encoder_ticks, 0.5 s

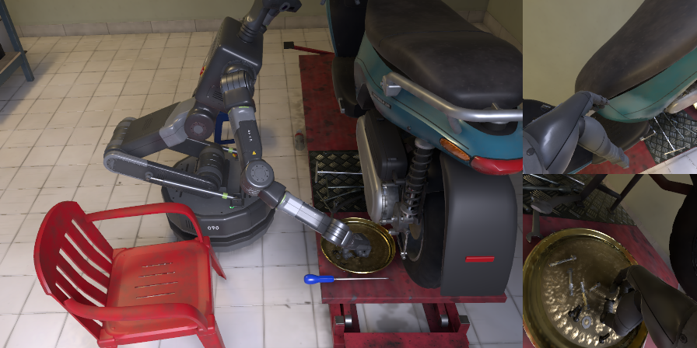R joints 44 57 -29 54 -71 44 107, 545 -527 323, 1 0 -100, 87 50 1, 7, tips 18 31 106, 19 63 107, 6 44 69, -10 41 61, -21 39 55. L joints 162 7 -66 75 89 -116 69, 504 -18 1048, 0 0 -100, -100 0 0, 96, tips 15 12 123, 21 -106 124, 4 -106 125, -13 -107 122, -28 -104 102. Torso joints 16. Camera 291 -1604 1585, -4 77 -63, 100 2 -4
2548,2691,1718,2660,1237,2546,3263,7,18,31,106,19,63,107,6,44,69,-10,41,61,-21,39,55,3889,2130,1303,2900,3061,730,2830,96,15,12,123,21,-106,124,4,-106,125,-13,-107,122,-28,-104,102,16

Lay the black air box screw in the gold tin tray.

2548,2696,1717,2665,1236,2546,3269,7,18,31,106,18,63,108,6,44,73,-10,41,64,-21,39,60,3889,2131,1303,2901,3061,731,2830,96,15,12,123,21,-106,124,4,-106,125,-13,-107,122,-28,-104,102,16
